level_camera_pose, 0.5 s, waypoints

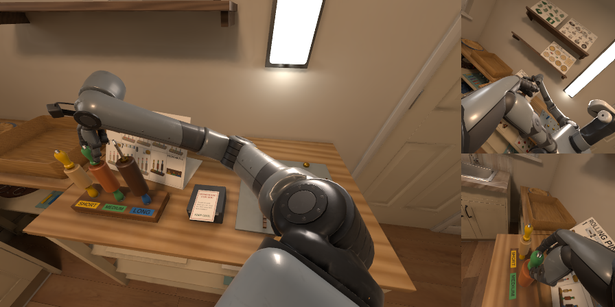R -403 320 374, -14 94 -30, -78 8 62, 7, tips 18 31 123, 25 63 125, 6 45 63, -14 43 56. L -282 22 -231, 81 24 53, 55 1 -84, 96, tips 17 13 122, 29 -106 123, 6 -107 125, -18 -107 121. Base. Head -49 40. Camera 569, 0 64 77, 100 0 0
R399580343486594470422508562007t500500500i500500500m500500500r500500500 L429506192581524553555501416096t500500500i500500500m500500500r500500500 B500500500 E500500

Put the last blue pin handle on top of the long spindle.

R407575353486594470422508562022t500489500i501510500m500499506r500499505 L430506192
